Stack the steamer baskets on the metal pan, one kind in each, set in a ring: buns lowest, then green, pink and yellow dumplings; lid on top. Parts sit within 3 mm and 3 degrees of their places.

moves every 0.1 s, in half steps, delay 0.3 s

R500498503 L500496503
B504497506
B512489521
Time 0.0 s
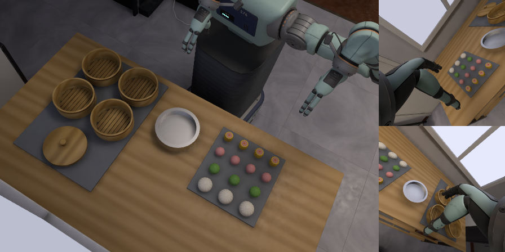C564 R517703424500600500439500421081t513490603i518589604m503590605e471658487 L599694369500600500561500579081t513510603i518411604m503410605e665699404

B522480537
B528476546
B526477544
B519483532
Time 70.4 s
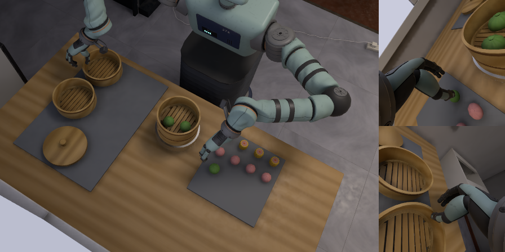C564 R412757437500600499404500473028t513519605i518560605m504559605e423698517 L534753349500600501572499569046t513490605i518431605m503432605e625708379

L504514498
L502502501
hold
hold
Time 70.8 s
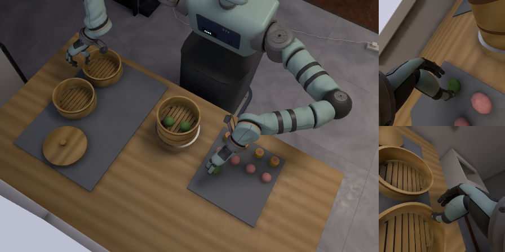C564 R412757436500600499404500473028t513519605i518560605m504559605e423698517 L539765343500600501570499571046t513490605i518431605m503432605e628713379

hold
hold
L500496503
hold
L500496503
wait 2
L500516500499498502500t500502500i500498500m500498500
L500534500
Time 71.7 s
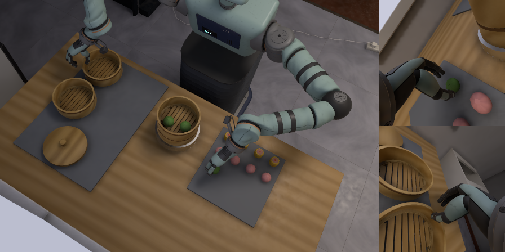C564 R412757437500600499404500473028t513519605i518560605m504559605e423698517 L539765343500600501570499571046t513490605i518431605m503432605e628713379

L502538501
L502530501
L503516503e493504497
L503502503498500499500
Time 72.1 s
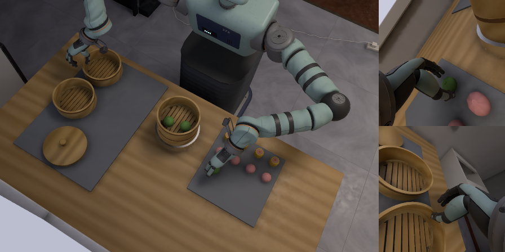C564 R412757437500600499404500473028t513519605i518560605m504559605e423698517 L539770343500600500569500572049t513491605i518430605m503430605e627715379

L500496503
hold
Lt500497500i500503500m500503500
Lt500492500i500508500m500508500
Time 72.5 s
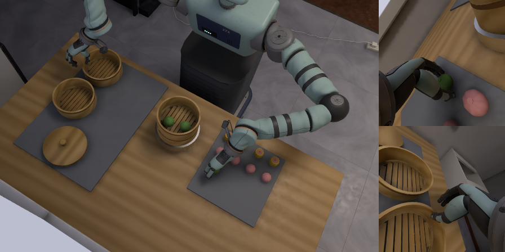C564 R412757437500600499404500473028t513519605i518560605m504559605e423698517 L539774343500600500569500572049t513492605i518430605m503430605e627716378

Lt500488500i500512500m500512500
Lt500498500i500501500m500501500
Lt500494499i500503499m500501499
Lt500490498i500505499m500502499
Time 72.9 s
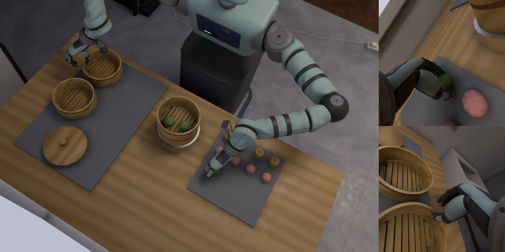C564 R412757436500600499404500473028t513519605i518560605m504559605e423698517 L539774343500600500569500572040t513487605i518435605m503435605e627716378

L502492501t501489498i500508499
L502474501m500504500
L499450504500502500500t501490499i500507499
L493424515500510500500t501490498m500504499
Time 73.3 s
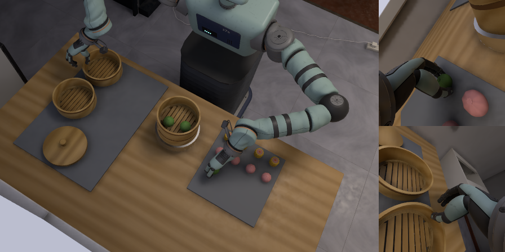C564 R412757436500600499404500473028t513519605i518560605m504559605e423698517 L539774343500600500569500572032t513482604i518438605m503437605e627716378

L484406526500518500500i500508499m500504499
L475406537500528500500t501490498m500505499
L468414549500534500500
L462424559500536500500
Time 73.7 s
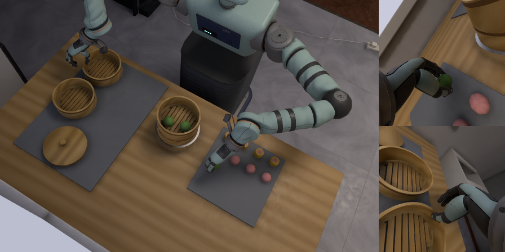C564 R412757436500600499404500473028t513519605i518560605m504559605e423698517 L538761345500600500573500568029t513481604i518439605m503439605e627712379

L457432566502536501500
L451440571502538501500
L450448575500538500500
L447458578500536500500e449482487
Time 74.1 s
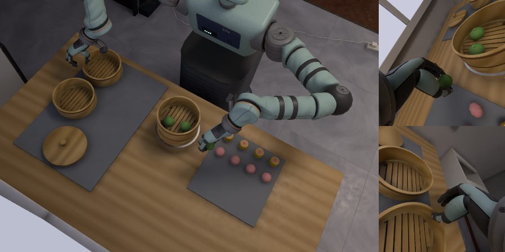C564 R412757436500600499404500473028t513519605i518560605m504559605e423698517 L530744356500600499588500548027t513480604i518441605m503441605e625707379

L445468581502536501500t500489498i499507498m500504499
L446484582502536501500
L449504579500532500500
L459532560500522500500
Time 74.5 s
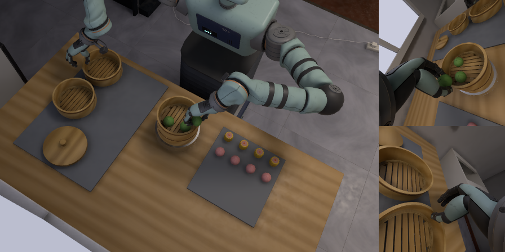C564 R412757436500600499404500473028t513519605i518560605m504559605e423698517 L519734372500600499598500522026t513480604i518441605m503441605e616703377

L476552540502512501500
L492550519
L501536506
L502518501
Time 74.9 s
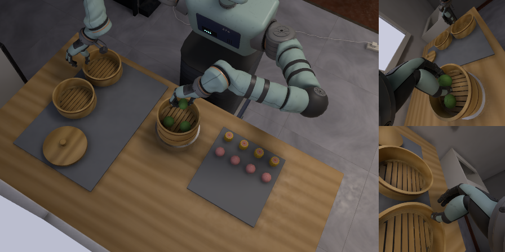C564 R412757437500600499404500473028t513519605i518560605m504559605e423697517 L508738387500600499600500501025t513480604i517441605m503441605e604703374

L502504501
hold
hold
hold
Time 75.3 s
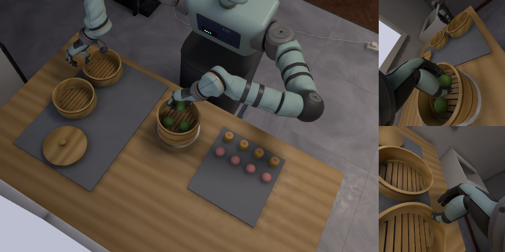C564 R412757437500600499404500473028t513519605i518560605m504559605e423697517 L507745388500600500600500500025t513479604i517442605m503441605e602708373

hold
L504498501
hold
L503496500
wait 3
R503510503 L503518503500502500500
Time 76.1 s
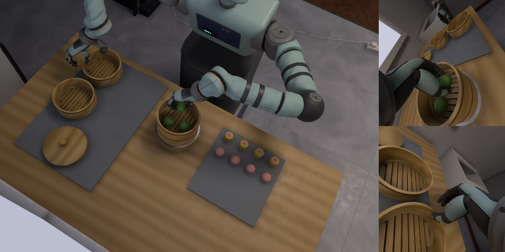C564 R412757437500600499404500473028t513519605i518560605m504559605e423697517 L508745388500600500600500500025t513479604i517442605m503441605e603708373

R503526503502500501500 L505538504
R503538503 L504540501
R502544501 L503530500
R502534501 L502516501
R502520501
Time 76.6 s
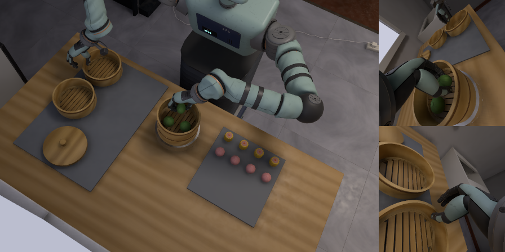C564 R412760437500600500404500473028t513519605i518560605m504559605e423698516 L508749389500600500600500500025t513479604i517442605m503441605e603710372

R503508503
L503496503
R502498501
hold
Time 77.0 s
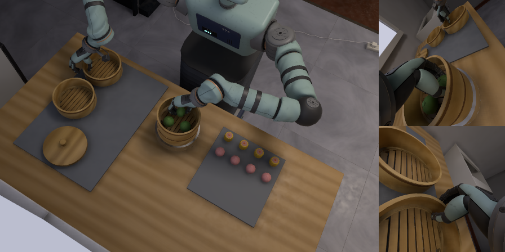C564 R412768437500600500404500473028t513519605i518560605m504559605e422699514 L508754388500600500600500499025t513479604i517442605m503441605e603713372

hold
hold
Rt500506500i500495500m500495500 Lt500495499i500503500m500502500
Lt501500500i500501500m500501500
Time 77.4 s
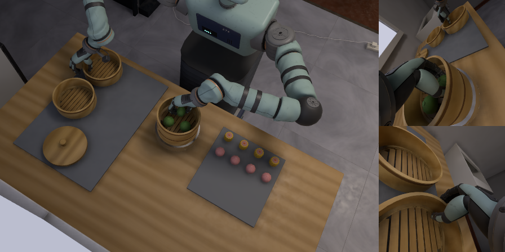C564 R412769437500600500404500473028t513519605i518560605m504559605e422700513 L508754389500600500600500500025t513479604i517442605m503441605e603713372

Rt500506500i500495500m500495500 Lt500501500i500499500m500499500
Rt500506500i500495500m500495500 Lt500502500i500499500m500498500
Rt500505500i500495500m500495500 Lt500502500i500498500m500497500
Rt500505500i500495500m500495500 Lt500502500i500497500m500497500
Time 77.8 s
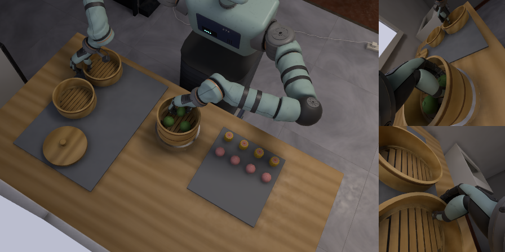C564 R412769437500600500404500473019t513524605i518556605m504555605e422700513 L508754389500600500600500500027t513481604i517441605m503441605e603713372

Rt500505500i500494500m500495500 Lt500508500i500491500m500492500
Rt499506500i500494500m500495500
Rt499506500i500494500m500495500 Li500496500
Rt500501500i500494500m500495500 Lt500502500i500499500
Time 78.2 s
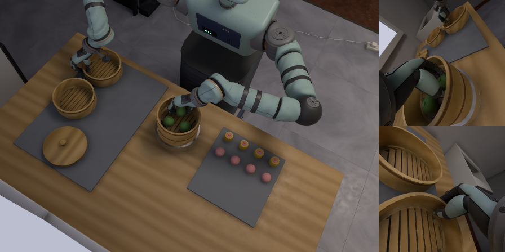C564 R412769437500600500404500473008t513529605i518550606m504550605e422700513 L508754389500600500600500500033t513483605i517438605m503438605e603713372

Rt502517493i499489495m500495497
Rt504531483i498480489m500491494
Rt507541471i497474482m500488491
Rt506539473
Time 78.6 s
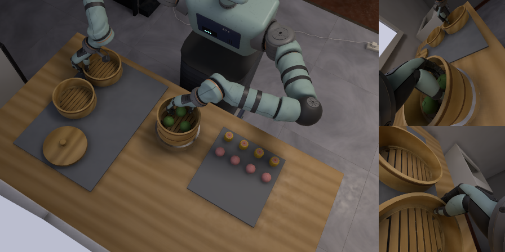C564 R412769437500600500404500473001t513532606i518545606m504545606e422699513 L508754389500600500600500500046t513490605i517432605m503431605e603713372

Rt506539473i498472483m500486492 L502484501
L502460501
Ri497473483 L506438499
L510422498
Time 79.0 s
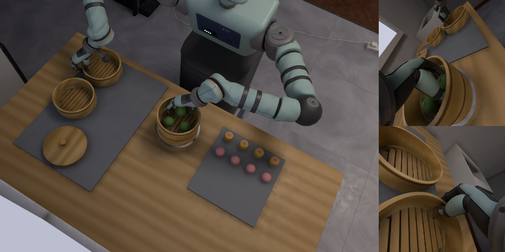C564 R412769437500600500404500473000t514535604i518545605m507545605e422700513 L508754389500600500600500499046t513490605i517432605m503431605e603713372

L527428486500496500500
L556450466500488500500
L580478449500482500500
L591498442500474500500
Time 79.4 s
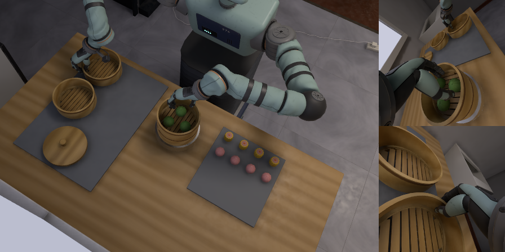C564 R412769437500600500404500473000t513535604i518545605m504545605e422700513 L509740388500600500600500500046t513490605i517431605m503431605e604707373

L592512441501468498500
L592518441501466498500
L591522442498466499500
L589526444498466499500
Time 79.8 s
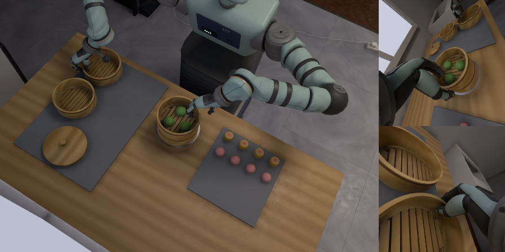C564 R412769437500600500404500473000t512535604i518545605m504545605e422700513 L526737376499600500599501516046t513490605i517431605m503431605e620704378

L588530442500466497500
L588532442501468498500
L588534442500468500500
L587534444498466499500
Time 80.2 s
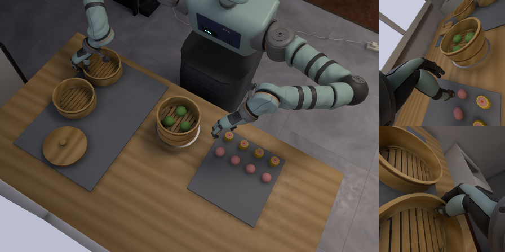C564 R412769437500600500404500473000t512535604i518545605m504545605e422700513 L546743363499600500591501541046t513490605i517431605m503431605e638705387

L585536445498466499500
L585540445498466499500
L580542449498472499500
L573544454500480500500
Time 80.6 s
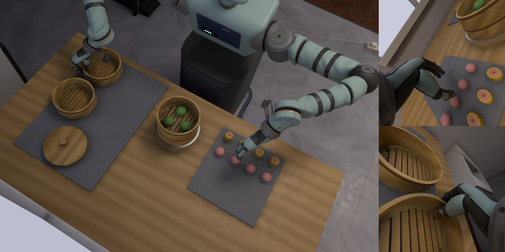C564 R412769437500600500404500473000t512535604i518545605m504545605e422700513 L565751350500600500578500563046t513490605i517431605m503431605e649704398

L559540463500486500500
L539530477
Rt508538473i497472482 L520518491498498499500
L507506498
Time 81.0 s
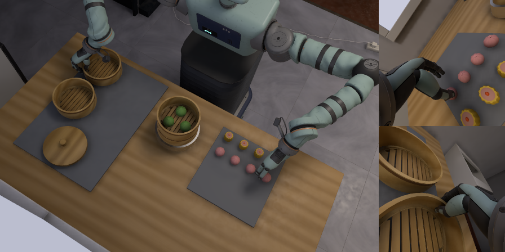C564 R412769437500600500404500473000t512535604i518545605m504545605e422700513 L582761339500600501565500576046t513490605i517431605m503431605e653703403

hold
hold
hold
hold
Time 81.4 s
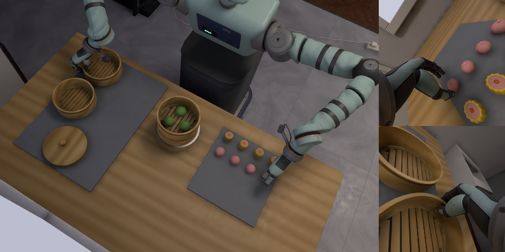C564 R412769437500600500404500473000t513535604i518545605m504545605e422700513 L586765337500600500563500577046t513490605i517431605m503431605e653703404

R500496503
R499496504 L497496503
hold
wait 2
R500472500
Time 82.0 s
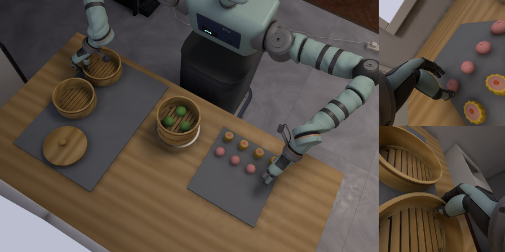C564 R412769437500600500404500473000t513535604i518545605m504545605e422700514 L585765337500600500563500577046t513490605i517431605m503431605e653703404

R503446500
R516426490
R533416475
R553420460e509462451 L502498501
R567432449
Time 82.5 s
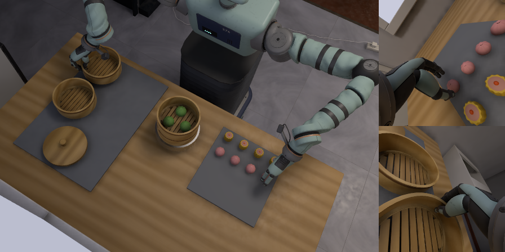C564 R412763437500600500404500473000t513535604i518545605m504545605e422699515 L585765337500600500563500577046t513490605i517431605m503431605e653703403

R573440441
R577446439
R580454439
R582456437
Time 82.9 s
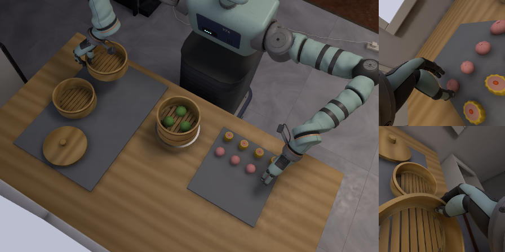C564 R423747428499600500404499473000t513535604i518545605m504545605e424691507 L585765337500600500563500577046t513490605i517431605m503431605e653703403

R580460436
R580464436
R582466437
R583468436
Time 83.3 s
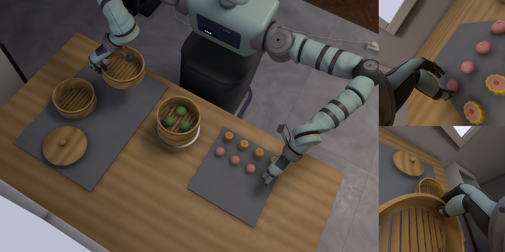C564 R440737414499600500404499473000t513535604i518545605m504545605e431683488 L585765337500600500563500577046t513490605i517431605m503431605e653703404

R583470436
R583472436
R581478435
R581484435
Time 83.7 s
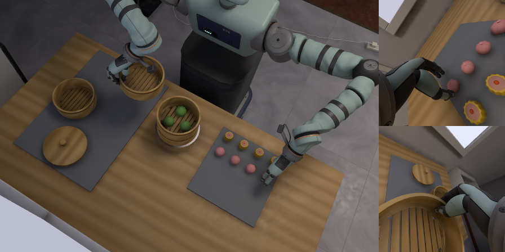C564 R458730399499600501404500473000t513535604i518545605m504545605e443677470 L585765337500600500563500577046t513490605i517431605m503431605e653703404

R577490439
R570498446
R547510464
R524516480
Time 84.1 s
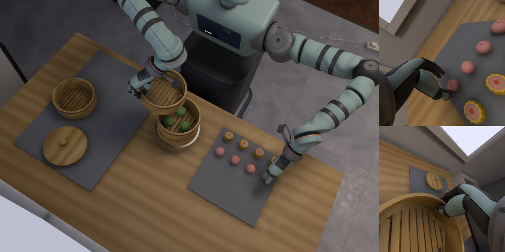C564 R477726384500600501404500473000t513535604i518545605m504545605e460675454 L586765337500600500563500577046t513490605i517431605m503431605e653703404

R506510492
Rt507538474m500487493
hold
R499496504
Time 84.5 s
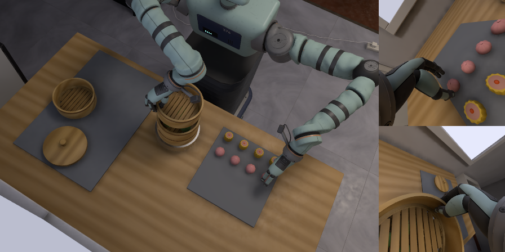C564 R489728375499600501404500473000t513535604i518545605m504545605e472678445 L586765337500600500563500577046t513490605i517431605m503431605e653703404

hold
hold
hold
R496496505
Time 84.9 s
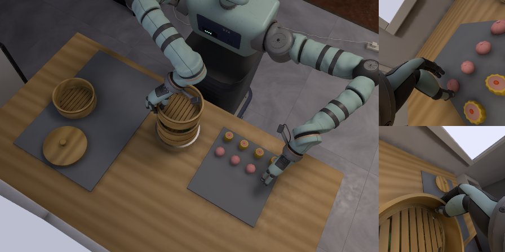C564 R489728375500600500404500473000t513535604i518545605m506545605e472678445 L586765337500600500563500577046t513490605i517431605m503431605e653703404

hold
hold
hold
Rt507538474m499486492
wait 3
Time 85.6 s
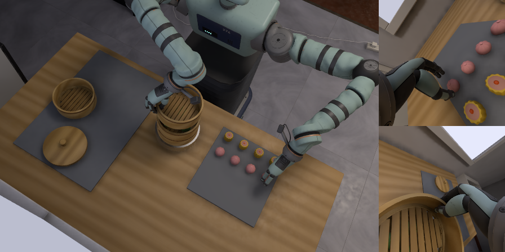C564 R488728375500600500404500473000t513535604i518545605m506545605e471678445 L585765337500600500563500577046t513490605i517431605m503431605e653703404

hold
Rt506538474
hold
hold
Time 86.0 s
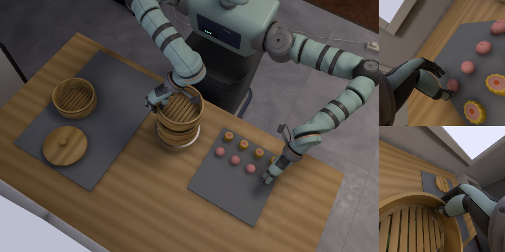C564 R488728375500600500404500473000t513535604i518545605m502544604e471678445 L585765337500600500563500577046t513490605i517431605m503431605e653703404

hold
R502502504497496503500 L499516504
R502510504495492506500 L499536504
R500516503495494506500 L499538504
R500518503497496503500 L500530503
R502518504 L500516503
R499516504
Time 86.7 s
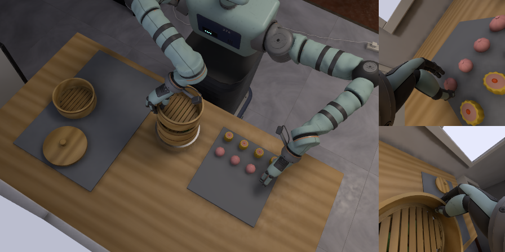C564 R489730375497600498405497470000t513535604i518545605m502544604e471678445 L585769337500600500563500577046t513490605i517431605m503431605e653704403

R499512504500500497500
R499510504
R500508503501500496500
R500506503502500494500
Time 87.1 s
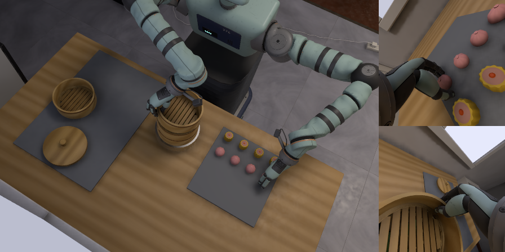C564 R489734375495600497405495468000t513535604i518545605m502544604e470680445 L585774337500600500563500577046t513490605i517431605m503431605e653705402

R497506503502500491500
R497506503502500491500
R497504503501500493500
R496502502501500493500
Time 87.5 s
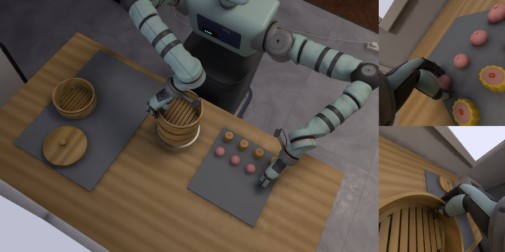C564 R489737375498600498405498468000t513535604i518545605m502544604e468682444 L585774337500600500563500577046t513490605i517431605m503431605e653705402

R496502502
R497502503
R497500503501500498500
hold
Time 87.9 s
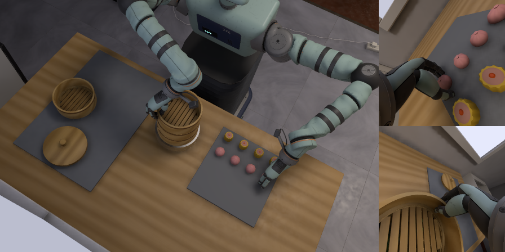C564 R489739375504600499405504468000t513535604i518545605m502544604e466683444 L585774337500600500563500577046t513490605i517431605m503431605e653705402

hold
R499500504t505530483i498478488m502490495 Lt500497500i500503500m501503500
Rt502511496i499492497m501496498 Lt500491500i500508500m501508500
Rt500499500i500501500m500501500 Lt500488500i500512500m500512500
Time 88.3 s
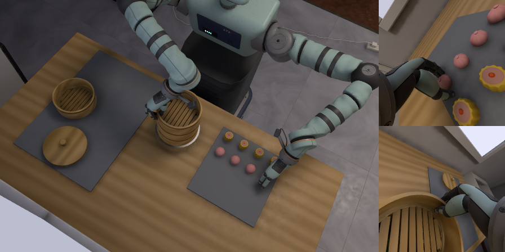C564 R488739375505600500405505468000t513535604i518545605m502544604e465684444 L586774337500600500563500577046t513490605i517431605m503431605e652705402

Rt500499500i500501500 Lt500499500i500501500m500501500
Rt500499500i500502500m500502500 Lt500495499i500503499m500501499
Rt500499500i500502500m500502500 Lt501491498i500505499m500501499
Rt500495500i500505500m500506500 Lt501488497i500508498m500504499
Rt500488499i500511499m501511500 Lt501490498
